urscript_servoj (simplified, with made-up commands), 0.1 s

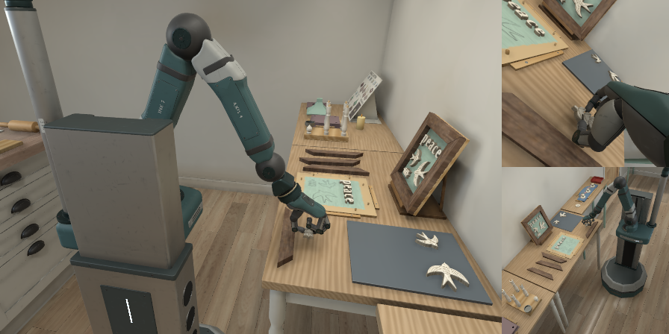R joints 89 15 139 -10 0, 85 -426 890, 0 0 -100, 3 -100 0, 11, tips 17 28 107, 18 64 107, 6 45 63. Torso joints 598. Base. Camera -647 -400 1432, 89 17 -42, 19 -98 1
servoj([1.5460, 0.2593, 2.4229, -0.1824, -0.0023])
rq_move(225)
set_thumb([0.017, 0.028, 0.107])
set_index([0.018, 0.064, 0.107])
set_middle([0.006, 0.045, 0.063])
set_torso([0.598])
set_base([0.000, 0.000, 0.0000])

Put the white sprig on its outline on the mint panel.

servoj([1.5439, 0.2594, 2.4228, -0.1825, -0.0014])
rq_move(255)
set_thumb([0.018, 0.037, 0.103])
set_index([0.019, 0.057, 0.104])
set_base([0.058, 0.000, -0.0034])
